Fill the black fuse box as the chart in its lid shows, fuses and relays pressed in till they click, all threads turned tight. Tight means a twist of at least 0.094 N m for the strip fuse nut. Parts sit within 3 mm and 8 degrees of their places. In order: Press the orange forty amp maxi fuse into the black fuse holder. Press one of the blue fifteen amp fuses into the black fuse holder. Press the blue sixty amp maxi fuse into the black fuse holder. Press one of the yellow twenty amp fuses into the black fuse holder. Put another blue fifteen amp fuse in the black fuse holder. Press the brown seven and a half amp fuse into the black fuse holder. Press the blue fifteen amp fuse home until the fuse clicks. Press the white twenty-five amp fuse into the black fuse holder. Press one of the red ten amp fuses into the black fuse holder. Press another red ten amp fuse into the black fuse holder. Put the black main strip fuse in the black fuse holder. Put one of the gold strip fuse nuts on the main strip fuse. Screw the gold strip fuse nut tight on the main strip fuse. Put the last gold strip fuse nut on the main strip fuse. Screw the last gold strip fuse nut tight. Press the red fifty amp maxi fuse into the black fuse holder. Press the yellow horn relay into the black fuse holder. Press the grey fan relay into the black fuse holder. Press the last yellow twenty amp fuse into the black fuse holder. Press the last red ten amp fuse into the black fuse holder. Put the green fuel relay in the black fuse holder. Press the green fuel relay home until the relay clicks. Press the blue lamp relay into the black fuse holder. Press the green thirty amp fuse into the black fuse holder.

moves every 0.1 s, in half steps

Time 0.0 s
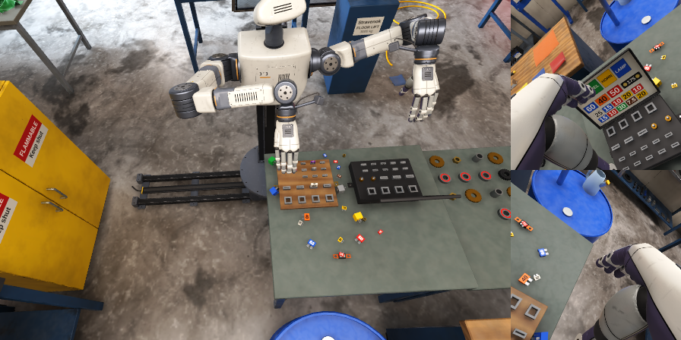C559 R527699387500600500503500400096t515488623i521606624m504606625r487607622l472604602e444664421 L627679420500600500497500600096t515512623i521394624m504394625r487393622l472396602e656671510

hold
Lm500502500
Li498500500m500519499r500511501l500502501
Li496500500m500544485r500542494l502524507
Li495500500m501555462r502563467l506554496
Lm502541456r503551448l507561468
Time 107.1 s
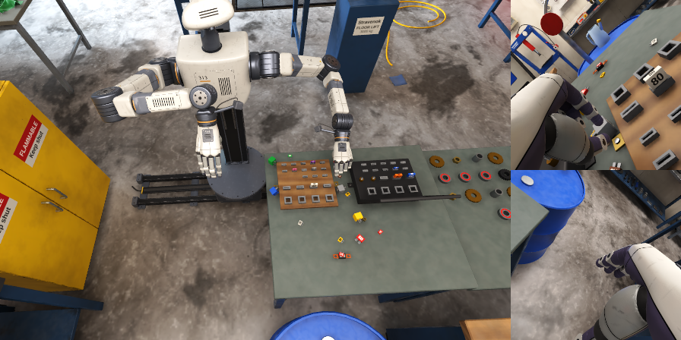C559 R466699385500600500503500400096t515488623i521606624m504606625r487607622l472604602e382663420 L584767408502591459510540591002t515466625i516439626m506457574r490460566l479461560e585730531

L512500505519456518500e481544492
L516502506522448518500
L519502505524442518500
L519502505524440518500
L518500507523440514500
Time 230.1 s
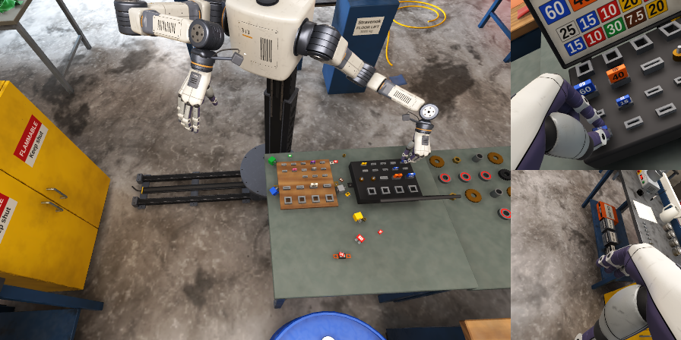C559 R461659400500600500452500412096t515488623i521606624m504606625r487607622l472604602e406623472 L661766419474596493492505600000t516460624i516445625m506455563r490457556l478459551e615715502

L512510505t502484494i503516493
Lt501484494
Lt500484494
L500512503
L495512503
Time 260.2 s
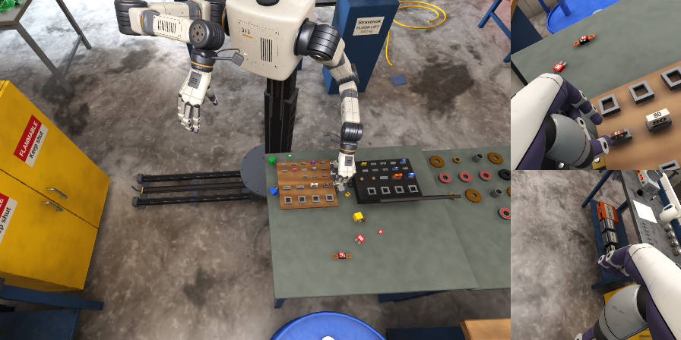C559 R461659400500600500452500412096t515488623i521606624m504606625r487607622l472604602e406623472 L578765397475597494491504600006t515469624i515438625m506456574r490460566l479461559e602723506

L486516498500502500500
L476532498500504500500
L480538499
L490532499
L497520500
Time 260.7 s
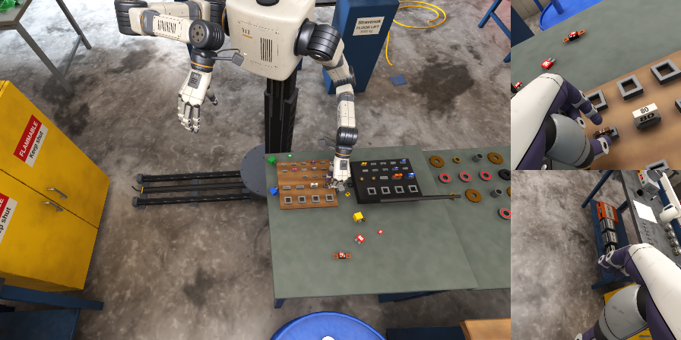C559 R461659400500600500452500412096t515488623i521606624m504606625r487607622l472604602e406623472 L575772397475597495492503600006t515469624i515438625m506456574r490460566l479461559e599725505

hold
hold
Lt500496500i500504500
hold
Lt500496500i501504500
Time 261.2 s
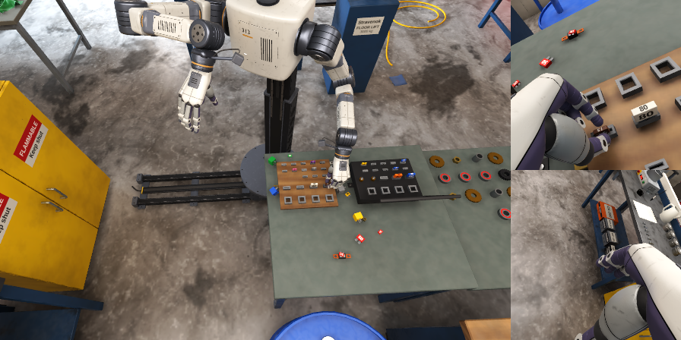C559 R461659400500600500452500412096t515488623i521606624m504606625r487607622l472604602e406623472 L575773397475597495492504600001t515465624i516441625m506456574r490460566l479461559e599725505

Lt500496500i501504500
Li501504500
Lt500496500i500504500
Lt500496500i500504500
Lt500498499i500502499
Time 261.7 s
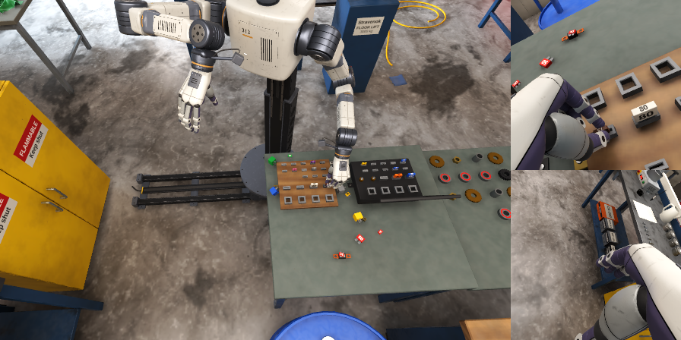C559 R461659400500600500452500412096t515488623i521606624m504606625r487607622l472604602e406623472 L575773397475597495492504600000t515462625i516444626m506456574r490460566l479461559e599725505

Lt500494497i501507497m500500498r500500498l500499499
Lt501489496i502511495m500500497r500500497l501500497
Lt501488496i502512496m500500497l501499497
L500492500i502511496m500500497r500500497
L500482500m500500497r500500497l501499498
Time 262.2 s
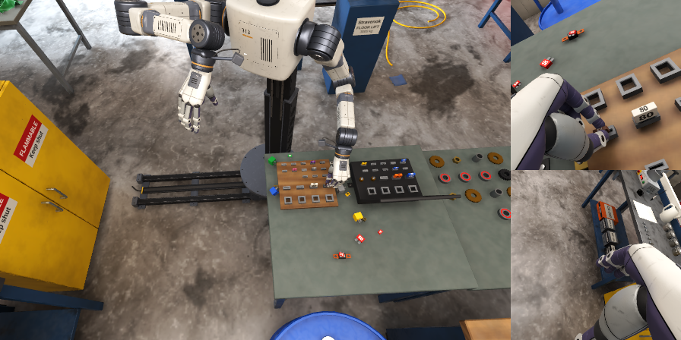C559 R461659400500600500452500412096t515488623i521606624m504606625r487607622l472604602e406623472 L575772397475597495492504600000t515461624i516446625m506456570r490459562l479460556e599725505

L500474500m500500497l500500498
L500472500m500500497r500500497l500500498
L500480500
Lm500500497r500499497l500499498
hold
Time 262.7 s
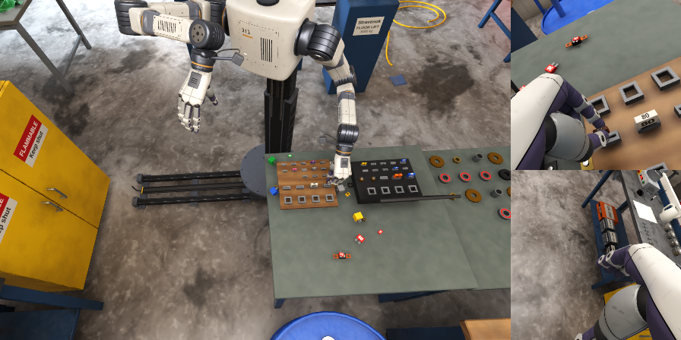C559 R461659400500600500452500412096t515488623i521606624m504606625r487607622l472604602e406623472 L575767397475597495492504600000t515461624i517446625m506456566r490459558l479460553e600724505

Lm500500497r500499498l500499498
L503500500
L522494508m500499498r499499498l500499499
L547488518502500501500
L578478531502498501500
L603472539502496501500
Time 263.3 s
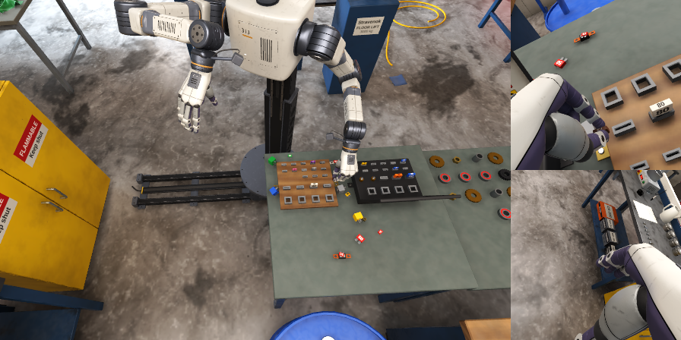C559 R461659400500600500452500412096t515488623i521606624m504606625r487607622l472604602e406623472 L584765401474596495492503600000t515461624i517446625m506455563r490458556l478458551e606718509

L615468543
L618468543500496500500e521450544
L618468543501496498500e486484538
L613472545503496500500e480496530
L606486541503496500500e489498517
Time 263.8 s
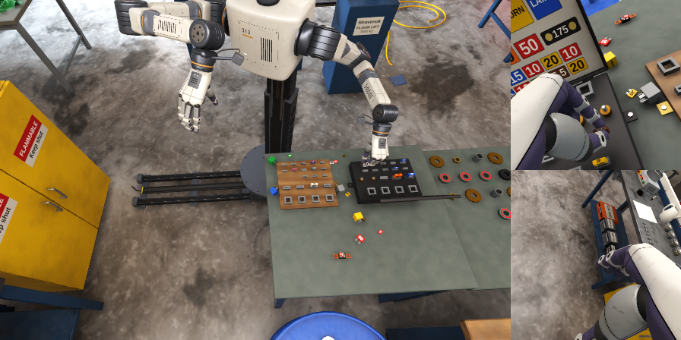C559 R461659400500600500452500412096t515488623i521606624m504606625r487607622l472604602e406623472 L615756413474597495488502599000t515461624i517446625m506455563r490458556l478458551e611707520

L593506536503496500500e498494509
L557530522
L520546507500498500500
L500536500
hold
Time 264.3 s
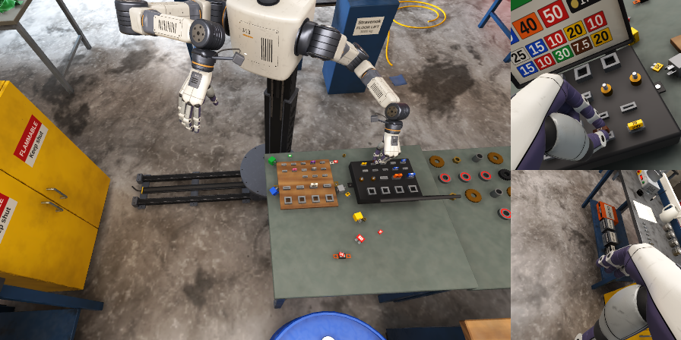C559 R461659400500600500452500412096t515488623i521606624m504606625r487607622l472604602e406623472 L628763418474596495486501599000t515461624i517446625m506455563r490458556l478458551e609708520

hold
hold
L502508501
L504514501
L503516500503500500500
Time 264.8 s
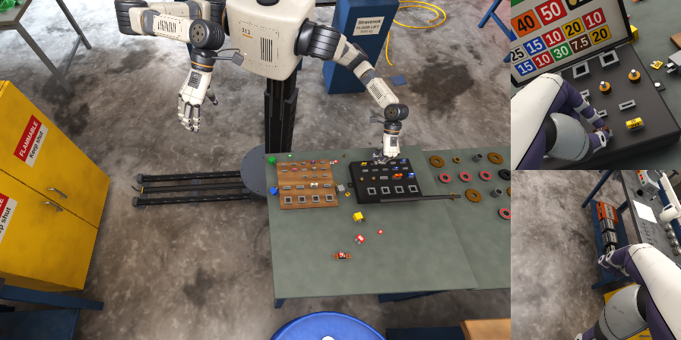C559 R461659400500600500452500412096t515488623i521606624m504606625r487607622l472604602e406623472 L628764419474596495486501599000t515461624i517446625m506455563r490458556l478458551e609709520

L500512500
L499510502
L500508503
hold
hold
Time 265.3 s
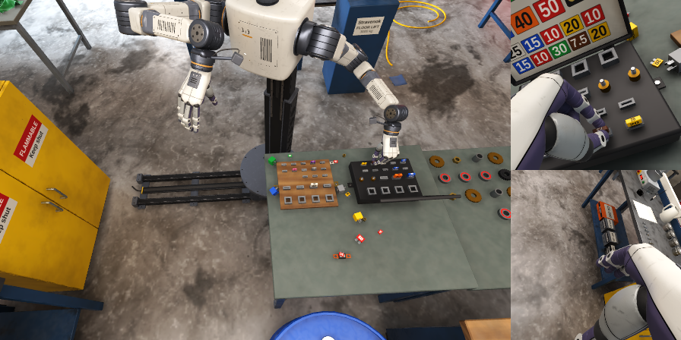C559 R461659400500600500452500412096t515488623i521606624m504606625r487607622l472604602e406623472 L628765419474597496486500599000t515461624i517446625m506455563r490458556l478458551e609709520

L506508502t502487495i502512495r500499500
L510510503t502485494i502514494
Lt502485494
hold
L497508503
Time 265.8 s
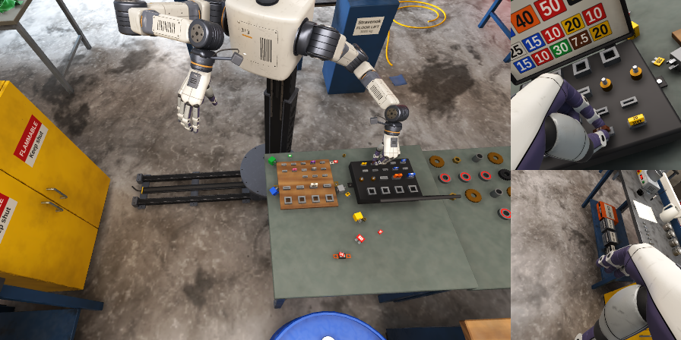C559 R461659400500600500452500412096t515488623i521606624m504606625r487607622l472604602e406623472 L629766419474597496486500599000t515461624i516446625m506455563r490457556l478458551e609709519

L493508502
L493508502502500501500
hold
hold
L493508502
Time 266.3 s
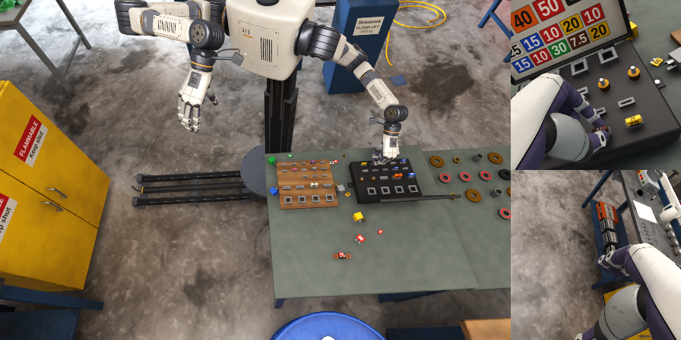C559 R461659400500600500452500412096t515488623i521606624m504606625r487607622l472604602e406623472 L628766419474596496486500599000t515461623i516446625m506455563r490457556l478458551e609709520

L492510501
L493510502
hold
L503510503
L509510502
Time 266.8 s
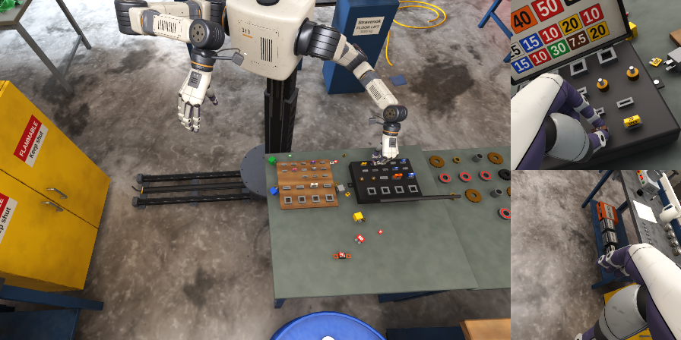C559 R461659400500600500452500412096t515488623i521606624m504606625r487607622l472604602e406623472 L628766419474596496486500599000t515460623i516446625m506455563r490457556l478458551e609709520

L509510502
hold
hold
hold
L502502501t502487495
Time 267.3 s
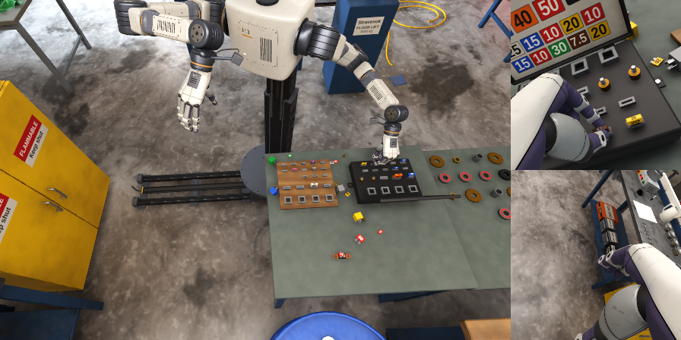C559 R461659400500600500452500412096t515488623i521606624m504606625r487607622l472604602e406623472 L628766419474596496486500599000t516461623i516446625m506455563r490457556l478458551e609709519

L500498500500500500500t501490497i502510496
L500498500t501497499i501504499
Lt500501500i500499500
Lt500503500i499497500
Lt500504500i499495500
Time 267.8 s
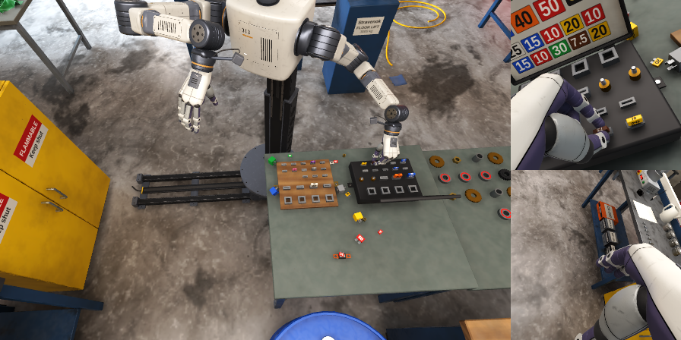C559 R461659400500600500452500412096t515488623i521606624m504606625r487607622l472604602e406623472 L628766419474596496486500599000t515463624i516444625m506455563r490457556l478458551e609709520

hold
hold
Lt500502500i500498500m500502503r500501502l501502502
L498498499i500498500m500502505r500502506l501503503
L498484499501496498500t500502500m500501508r500501505l500502505
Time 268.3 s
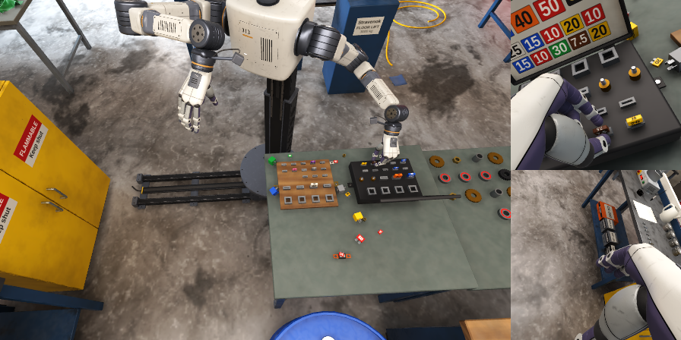C559 R461659400500600500452500412096t515488623i521606624m504606625r487607622l472604602e406623472 L628766419474596496486500599003t515467624i516439625m507457566r490459559l479460553e609709520

L500474500503490497500i499498500r500501503
L499478502507474495500m500500504r500500502
L497488500512456495500t500496500i500504500m500499504r500501505l501500504
L496494499515444492500i500504500e457540498
L497494497513440490500i501504500
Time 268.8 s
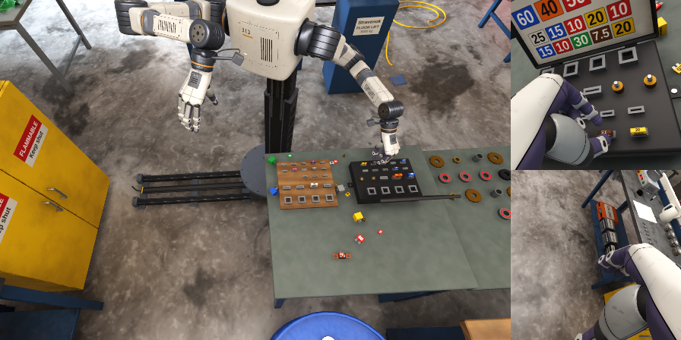C559 R461659400500600500452500412096t515488623i521606624m504606625r487607622l472604602e406623472 L628761419479598497458494591002t515465624i516441625m507456574r490460566l479461559e604712521

L497494497513438490500t500497500i500504500
L497494500512438489500i500503499m500500499r500500499
L497494500510438491500i500502500m500501500r500500499
L497496500510438491500t500497499i500504499m500500499
L496496499509438489500t500501500i500499500m499500500e471540447
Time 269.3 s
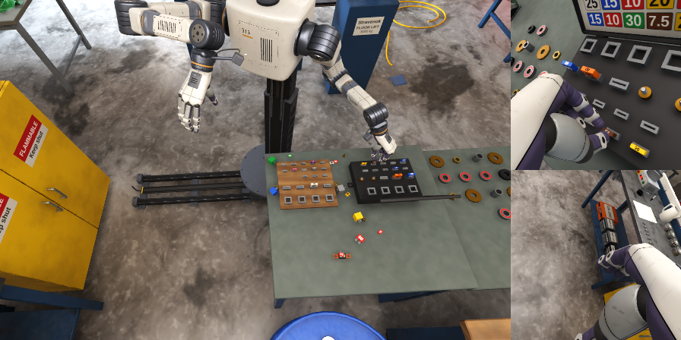C559 R461659400500600500452500412096t515488623i521606624m504606625r487607622l472604602e406623472 L628759419489599498415492553000t515462624i516445625m507457574r490460566l479461560e590726512

L494496498509438489500t500496499i500504499m500500499l500500499e506518455
L497494497506440489500t500502501i500498501m500500501l501500500e536500460
L498498499505444491500t500497499i500503499m500500499l500500499e546494460
L500504500504456493500t501492498i502509497m500500497r500500497l500500498e538496467
L500508500502472494500t500501501i500498501m500500501r500500501l500500501
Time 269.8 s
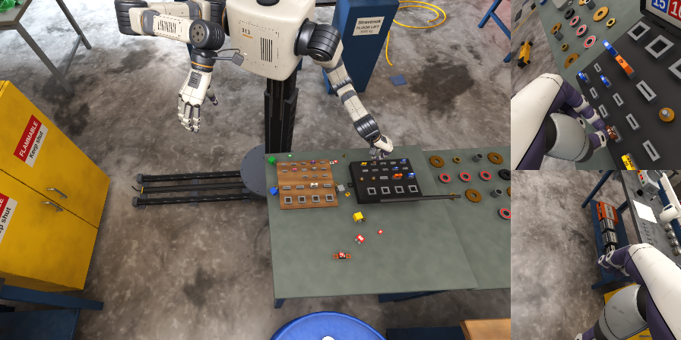C559 R461659400500600500452500412096t515488623i521606624m504606625r487607622l472604602e406623472 L627759419499600499400499503000t515460623i517448624m506456573r490460565l479461559e597728501

L498506499501486498500m500500502r500500501l500500501
hold
L500500500
hold
hold
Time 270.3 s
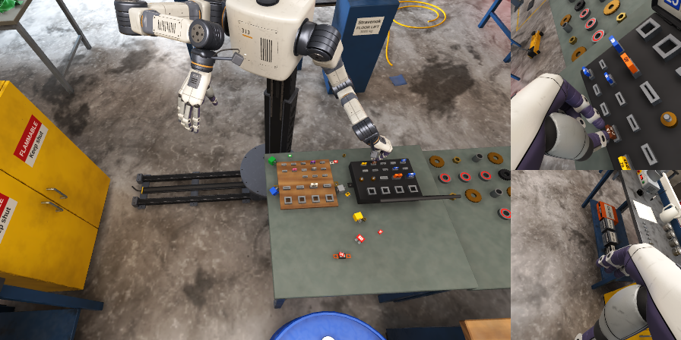C559 R461659400500600500452500412096t515488623i521606624m504606625r487607622l472604602e406623472 L627759419500600500400500497000t515462625i516444626m506456574r490460566l478461559e596729499

hold
hold
L500502500
hold
hold
hold
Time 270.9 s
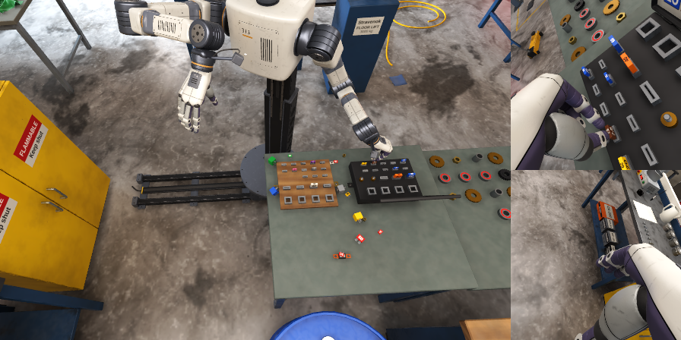C559 R461659400500600500452500412096t515488623i521606624m504606625r487607622l472604602e406623472 L627760419500600500400500497000t515462625i516444626m506456574r490460566l478461559e596729500

L503510500501500498500
L503522500e503496503
L502528501502500501500e507494504
L502526501503500503500e513492503
L497526503e514492502
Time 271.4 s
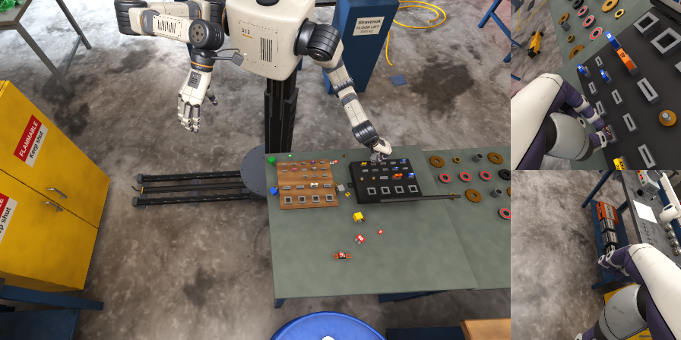C559 R461659400500600500452500412096t515488623i521606624m504606625r487607622l472604602e406623472 L628763418500600501400500497000t515462625i516445626m506456574r490460566l478461559e598727500

L497534503505500504500e513492503
L499532502e506496502
L497528503i499499500
hold
hold
